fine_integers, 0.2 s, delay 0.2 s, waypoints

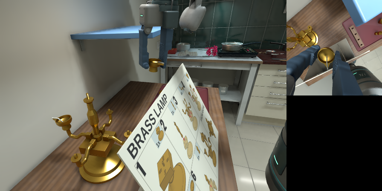R 516 134 290, 8 -1 -100, -57 -82 -4, 42. Base. Camera 300 524 412, 53 -72 -45, -82 -57 -5
51563,13399,28990,-29809,9310,-1294,4186,0,0,0

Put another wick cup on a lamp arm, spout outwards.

52658,18070,26261,-30613,6080,-1078,3241,10,55,0
